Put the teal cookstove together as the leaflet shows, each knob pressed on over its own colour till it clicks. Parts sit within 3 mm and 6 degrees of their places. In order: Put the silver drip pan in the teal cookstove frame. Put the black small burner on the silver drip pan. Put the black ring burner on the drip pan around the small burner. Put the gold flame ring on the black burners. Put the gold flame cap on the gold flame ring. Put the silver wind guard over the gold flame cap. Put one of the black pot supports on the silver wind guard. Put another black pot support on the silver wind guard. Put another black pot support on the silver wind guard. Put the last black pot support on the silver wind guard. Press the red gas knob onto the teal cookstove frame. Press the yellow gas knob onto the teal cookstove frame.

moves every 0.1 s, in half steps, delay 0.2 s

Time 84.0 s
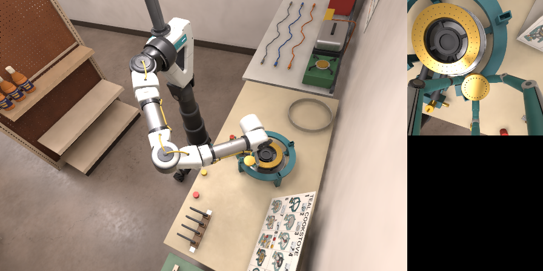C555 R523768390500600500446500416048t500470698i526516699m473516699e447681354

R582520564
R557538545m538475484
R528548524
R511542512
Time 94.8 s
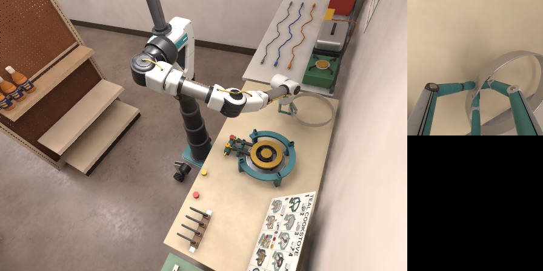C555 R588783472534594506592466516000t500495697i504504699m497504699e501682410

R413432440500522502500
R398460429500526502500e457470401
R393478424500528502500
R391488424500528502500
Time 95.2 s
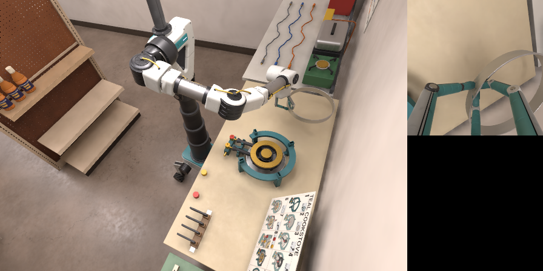C555 R577768464534594503594466507000t500495697i504504699m497504699e497672395

R390490422500530502500
R391490424498530502500
R391492424498530500500
R391492424498528500500
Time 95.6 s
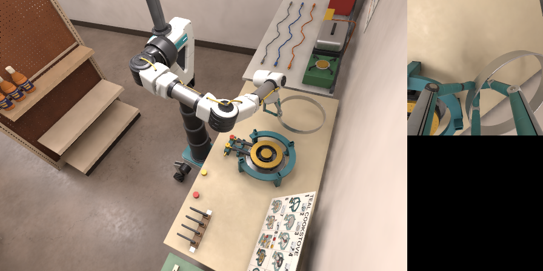C555 R559766451533594498594467492000t500495697i504504699m497504699e487669380

R391492424500528498500
R391492424500528498500
R389492425498528498500
R389492425498528498500
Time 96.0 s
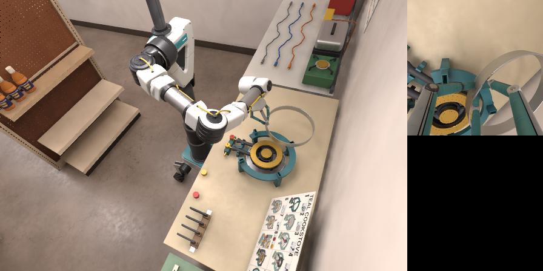C555 R541765438532594493591467477000t500495697i504504699m497504699e476667368

R393492426498528498500
R403500434500526498500
R418508445500522498500
R445520465498516498500
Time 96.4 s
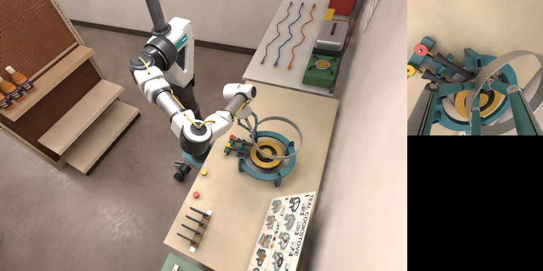C555 R523764425532594487586466463000t500495697i504504699m497504699e462666358

R470526484
R491520498
hold
hold
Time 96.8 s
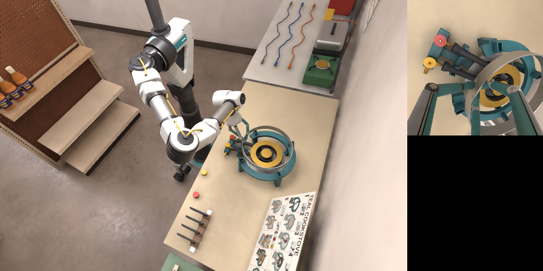C555 R514767418531594484583465455000t500495697i504504699m497504699e456669355

R498498502
hold
hold
R498502500499500496500
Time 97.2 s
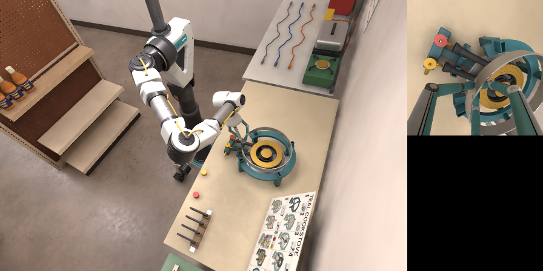C555 R514768418530594484583466455000t500495697i504504699m497504699e456669355

R498508498
R500512498497500497500
R503510497
R508506498
R510504498
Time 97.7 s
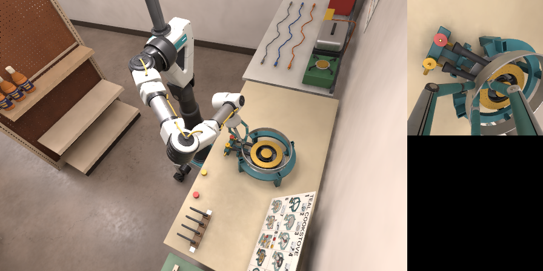C555 R514770418531593484582465456000t500495697i504504699m497504699e456670355

R504508501499500494500
R499516504496500493500
R495520505496500493500
R495520505497500495500
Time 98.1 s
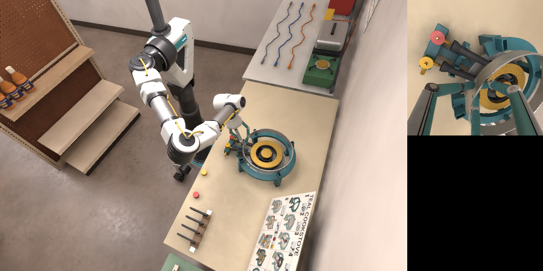C555 R515772417532593483582463456000t500494697i504504699m497504699e456671355

R497514505
hold
hold
hold
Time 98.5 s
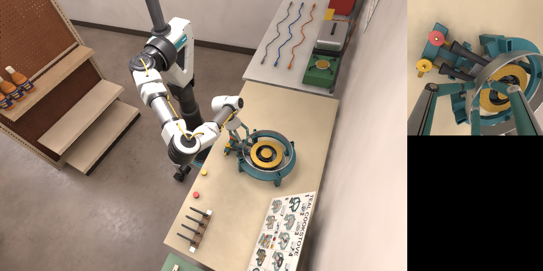C555 R514775417534592482581461456000t500494697i504504699m497504699e456674356

hold
R498506502499500496500
R498514502
R497522503
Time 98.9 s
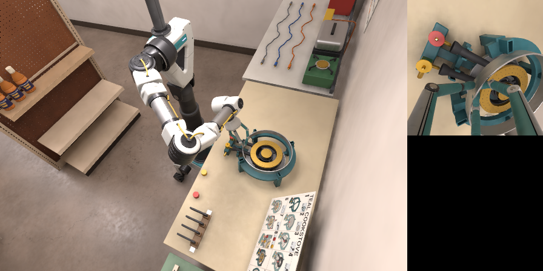C555 R515776417535592482581461456000t500495697i504504699m497504699e456674356

R497524503t500522491i473483485m528482484
R499516504t500508498i490494496m510494496
Rt500499500i501500500m499500500
Rt500499500i501500500m499500500
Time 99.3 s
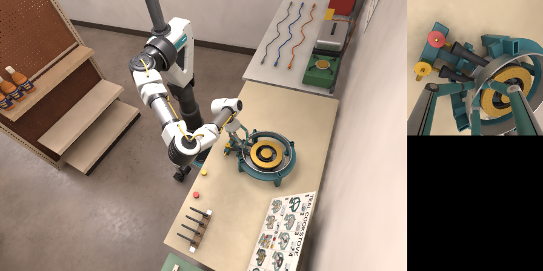C555 R514779417535592482581460456000t500494698i504504699m497504699e456676357

R500502502498500498500t500498499i501500499m499500499
Ri501500499m498500499
Rt500494501i506502500m494502500
R498498502t500488501i509504500m489504500
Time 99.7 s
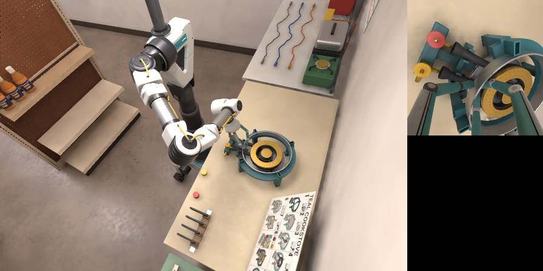C555 R514780417536591481580459457004t500491697i506506699m495506699e456677357

Rt500489501i509503500m488504500
Rt500495501i505502500
R498496502t500501501m496500500
R498484502
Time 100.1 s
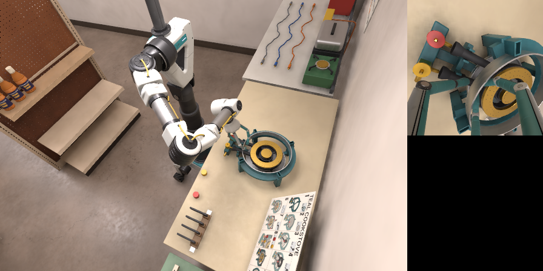C555 R514780417536591481580459457026t500480699i516509699m483511699e456677357

R498468502t500501500i499499500m500499500
R495438495502504500500t500499500i501500500m501499500
R490418484503508497500t500499500
R486422454509520496500
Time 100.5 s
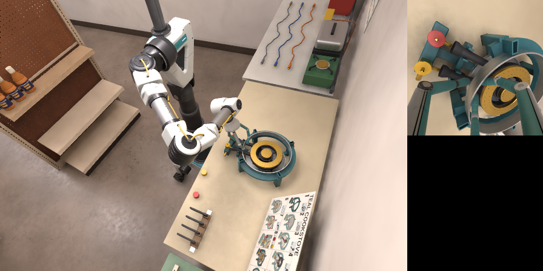C555 R514776417536591481580459456025t500481699i515509699m482510699e455675356

R483444424513532495500
R495470395517540494500
R507486377517542494500
R507494367517542494500
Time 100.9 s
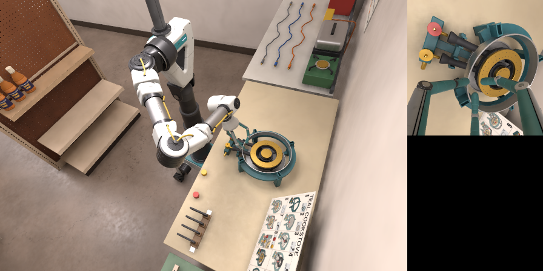C555 R512766407536591482571460442026t500480699i517510699m483510699e442668349

R494498366517542494500
R467498370517542492500e362478480
R440498378517542492500
R419498387517544492500
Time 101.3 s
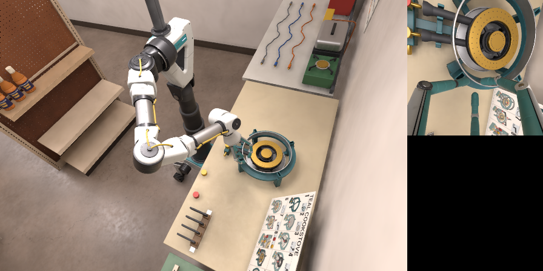C555 R511765384535592482554465423026t500480699i517510699m483510699e422664345

R407496396517544494500
R400498403517544494500
R396498413517544494500
R392498422517546494500
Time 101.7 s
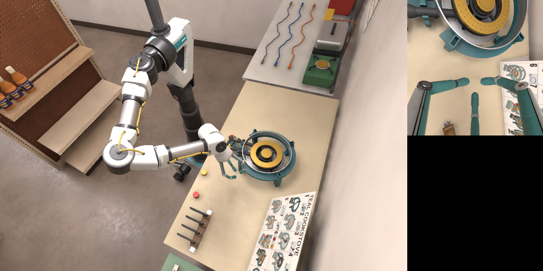C555 R497765366534592483532472409026t500480699i517510699m483510699e398662346

R392496430517546494500
R392498440517546494500
R396498449517544494500
R400498457517544494500
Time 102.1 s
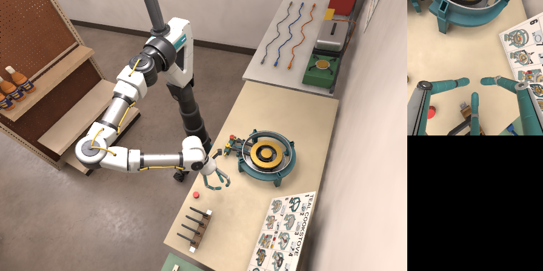C555 R479765354533593484506481402026t500480699i517510699m483510699e376659352

R406498457517546494500
R414500444517546494500
R425504429517546494500e441488540
R435520420515542495500e461496529
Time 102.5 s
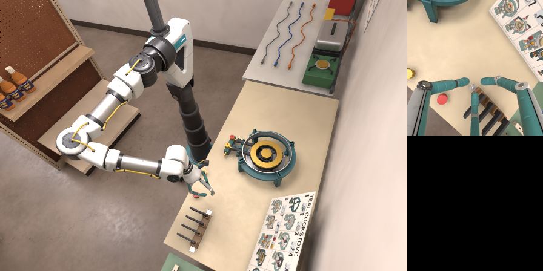C555 R463765346532593485480491402026t500480699i517510699m483510699e361655360

R445540426514536497500
R462566449508524498500
R479580472504514499500
R492576492
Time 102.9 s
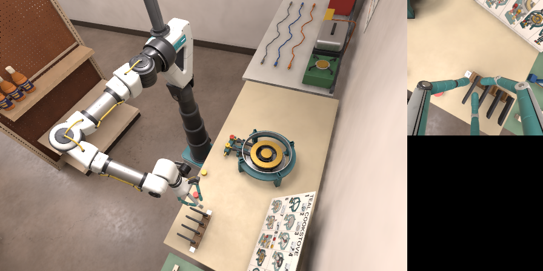C555 R453771334531594486459499409026t500480699i517510699m483510699e357655363

R498558500
R501532504
hold
R499502504
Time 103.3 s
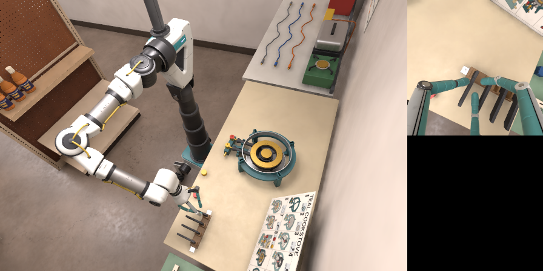C555 R452782332531594485457500410026t500480699i517510699m483510699e362657359

hold
hold
R501506504500502500500
R501516506502504500500
R503530505502506500500
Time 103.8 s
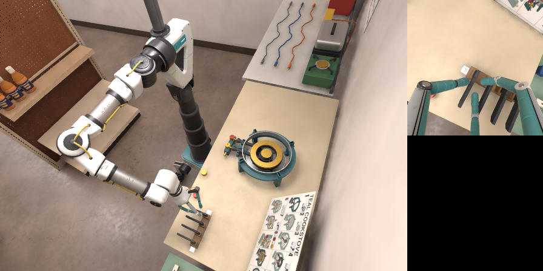C555 R452783332531594485457500410026t500480699i517510699m483510699e362657359

R503540505
R505540503
R503532503500502500500t500502500i498499500m502499500
R503518503t500505500i497498500m504498500
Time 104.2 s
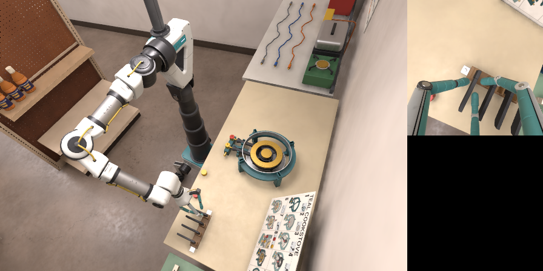C555 R452789332531594485455501411026t500480699i517510699m483510699e366659357

R499508504500500500500i497498500
Rt500505500i497498500m504498500
R499498504t500505500i497498500m504498500
R501498506498498500500t500505500i497498500
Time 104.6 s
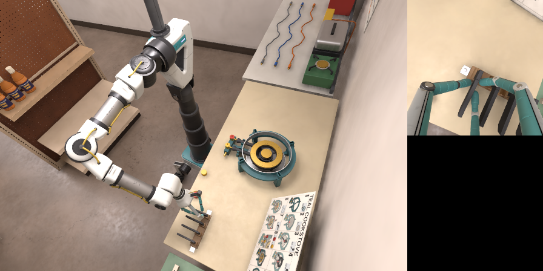C555 R452792332531594485454501411017t500486699i513508699m487507699e368660356

Rt500499500i497498500m504498500
Rt500499500i501500500m504497500
Rm504497500
R501496504500498500500i501501500m504497500
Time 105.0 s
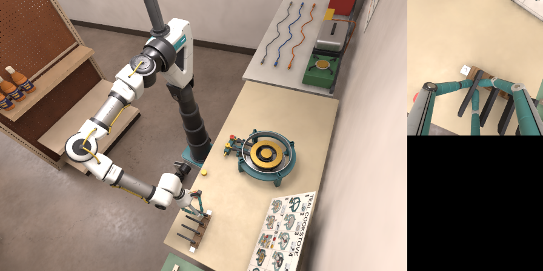C555 R452792332531594485455500411012t500487700i511506699m491506700e368660356

Rm505496500
Rm505496499
Rt500502499i499499499m502497498
Rt500508497i492495497m508494495
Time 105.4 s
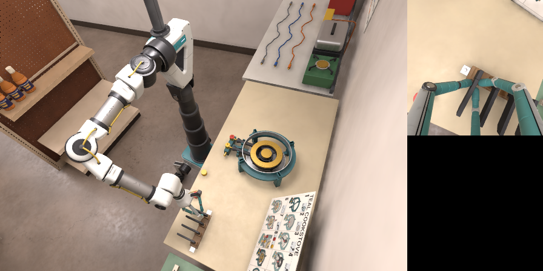C555 R452792332531594485456501410011t500486700i512507699m494505701e368660356

R499496506498498500500t500514495i485491494m515490493
R499486506t500516494i483490493m517488491
R499468506t500516494i488491494m515487492
R499438504i489491495
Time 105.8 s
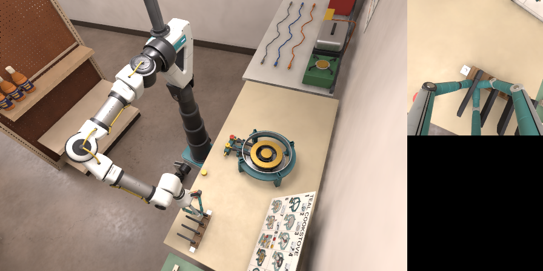C555 R452792332531594485456500410003t500489699i506505697m497505698e368660356

R499410504m514486493
R504384507t500515495
R511372512500498500500
R530374526502494502500i489491495m513486493
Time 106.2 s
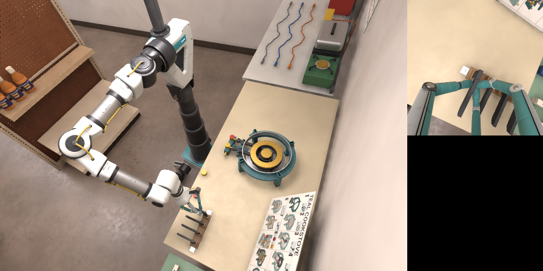C555 R452780332531594485456500410003t500489699i506504697m497504699e361656360

R554388541500490502500
R581418558500486502500m512485493
R597446568500482502500
R607470576500480502500
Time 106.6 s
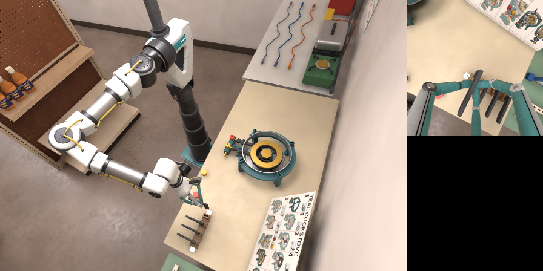C555 R460761337531594486461500408003t500488699i506504697m497504699e358654362

R610484580500480502500e591518449
R613490581500480502500i490490495m511484492e603514448
R613492581500478502500e610508453
R613494581500478502500
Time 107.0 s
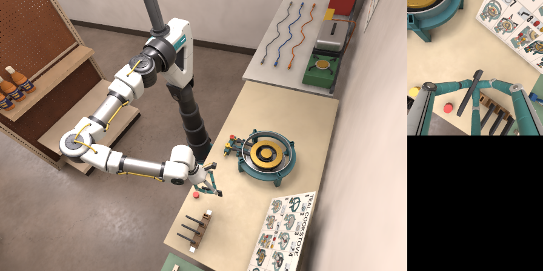C555 R478758349531595490471500404003t500488699i506504697m497504699e372657354

R610494580500478502500
R611492582500480500500
R613492581500480500500t500516494i491491495m510484493
R613492581500480500500
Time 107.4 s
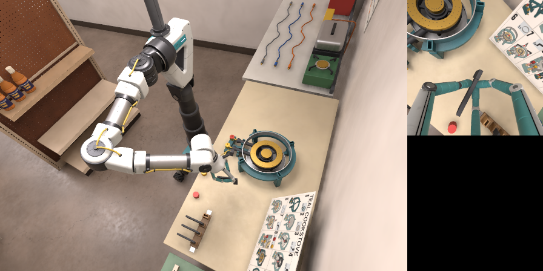C555 R496757362531595494483500401003t500488699i506503697m497503699e393659347

R613492581500478500500
R612492579500478500500e627506500
R611492582500478498500
R611492582500480498500
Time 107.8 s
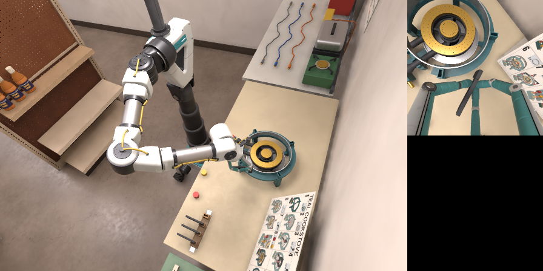C555 R515757375531595498495500400003t500487699i506503697m497503699e415661344

R611492582502480498500i492491496m509483493
R613492581502480498500
R610494580500478498500
R611494582500478498500e616508540
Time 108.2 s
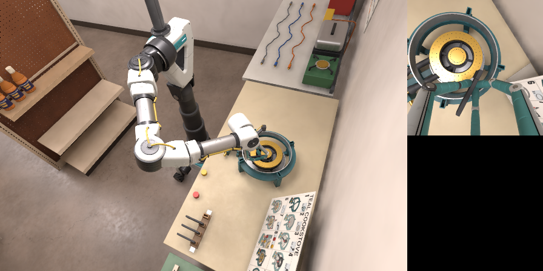C555 R534756387531595502507500400003t500487699i506503697m497502699e436662347

R611494582500480498500
R613492581500480498500
R610492578501480496500
R600500572501482496500i487493494m517490492
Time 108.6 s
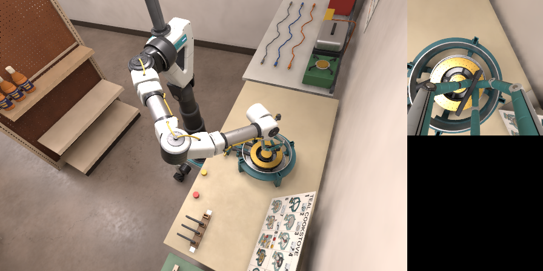C555 R553756400531595506519500402003t500487699i506503697m497502699e456664354

R583510561499484496500
R555520543500490498500
R528524524m516487491
R508518508
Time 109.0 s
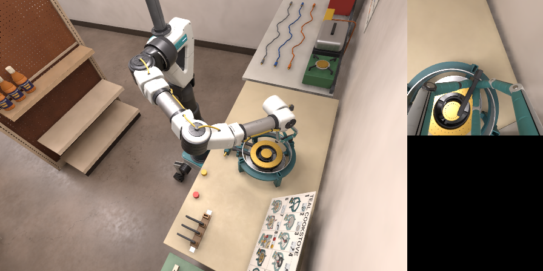C555 R568757410531595509528500404003t500488699i506504697m498504699e470667363

hold
R498502502
hold
hold
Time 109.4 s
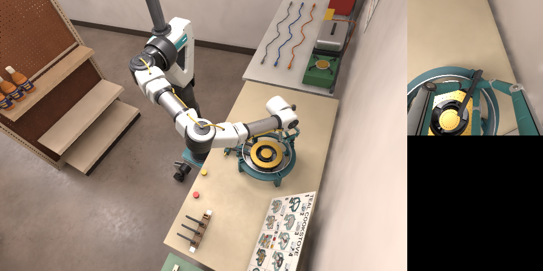C555 R570760411532594509529500404003t500488699i506504697m498504699e471669364

Rt500515495m515487492
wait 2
R498500502502500502500
R498504500503502503500
R498508500505504505500
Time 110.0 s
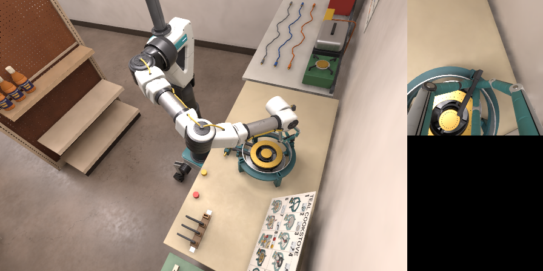C555 R570760411532594509529500404003t500488699i506504697m497504699e471669364

R498510500
R498510502m515486491
R498510502
R498512502
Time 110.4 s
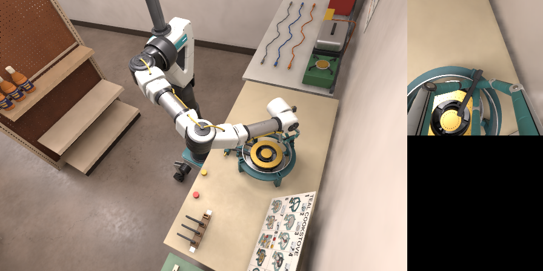C555 R569762411530595511527503404003t500488699i506504697m497504699e471670364

R498514502
hold
hold
hold
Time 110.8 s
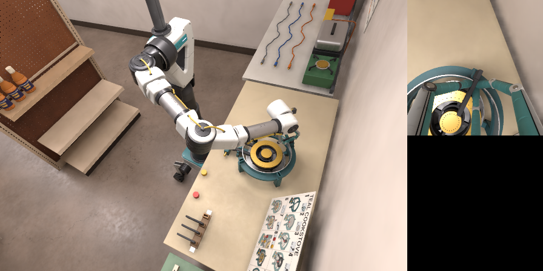C555 R569764411530595511527503404003t500488699i506504697m497504699e471672365

hold
R498504502m514485491
R498510502
R499518504498500502500
R501520504
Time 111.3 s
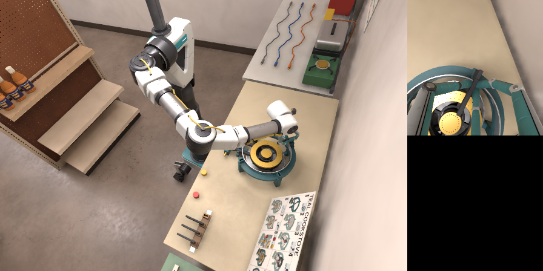C555 R569766411530595511527503404003t500488699i506504697m497503699e471672365

R501520504
R501518504498498500500t500511496i490494496m511489494
Rt500504499i497498499m504496498
R498504502t500499500i501500500m499500500
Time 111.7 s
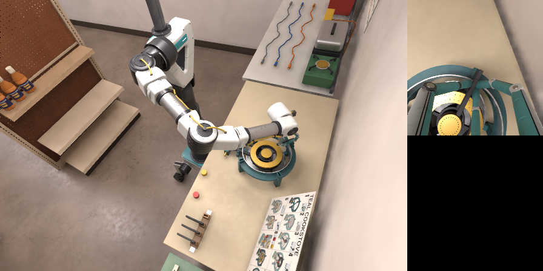C555 R569769411529595511527503404003t500488699i506504697m497503699e472674366

Rt500499500i501501500m499501500
Rt500498500i502501500m499501500
Rt500498500i502501500m498501500
Rt500495500i505502500m493503500
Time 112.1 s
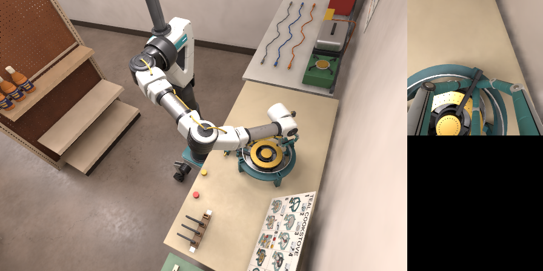C555 R569770411529595511528502404007t500485699i508505698m495505699e472675366

Ri506503501m490504500
Rt500499500i505503501
Ri504502501m495502500
R499496504t500501500i502501501
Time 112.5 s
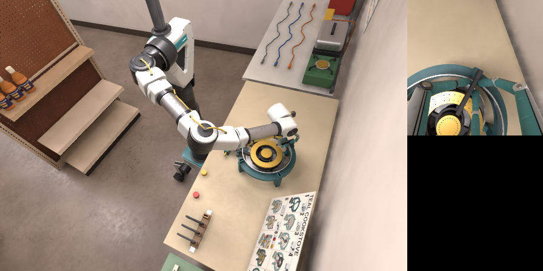C555 R569770411529595511528503404021t500481699i513508698m486509699e472675366

R499484504
R497470503t500499500i502501501m499500501
R486446493500502500500
R469432480500506500500m499500500
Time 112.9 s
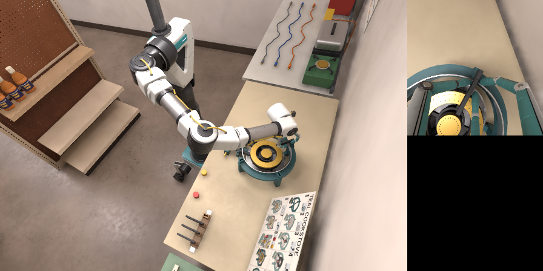C555 R569768411529595511528502404024t500482699i516509699m484510699e472674366

R439444456498510500500
R410472438498516502500e417470441
R393498424498518502500e400482438
R386508421498520502500e390486441
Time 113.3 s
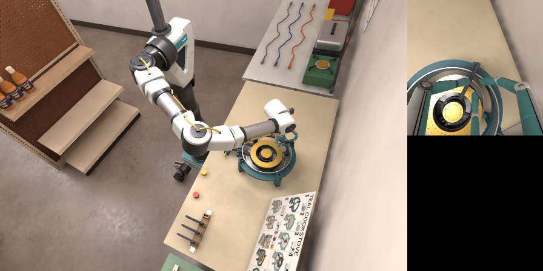C555 R561760405529595509523502403025t500481699i517510700m483510699e464668359

R386512421498520502500e385490446
R386512421498520502500e383490453
R385510419498518502500e380490459
R385512419498518500500
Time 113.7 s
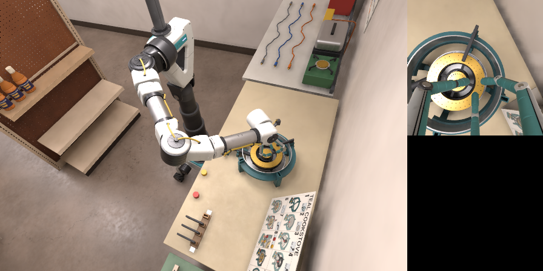C555 R542762391529595505512501401025t500481699i517510700m483510699e445666350

R384512420498520500500
R386512421500520500500
R386510421500520500500
R386512421498520500500
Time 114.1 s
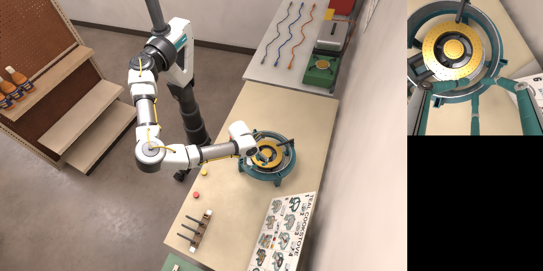C555 R523764377530595501501501400025t500481699i517510700m483510699e424664345

R384512420498520500500
R385512419498520500500
R385512419500518500500
R386512421500518500500
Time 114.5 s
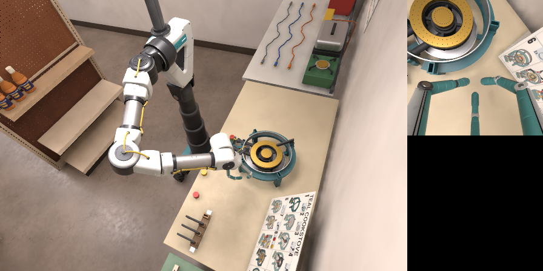C555 R504766364530595497489500401025t500481699i517510700m483510699e403663345

R386510421498520498500
R386510421498520498500
R385510419498520498500
R385510419500520498500
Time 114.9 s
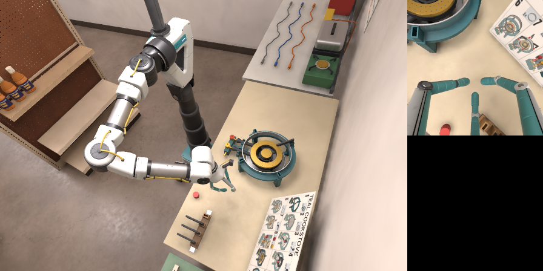C555 R485769350530595493478500402025t500481699i517510700m483510699e383661349

R385512419500520498500
R385512419498520498500
R385512419498518498500
R388514423497518497500e435482539
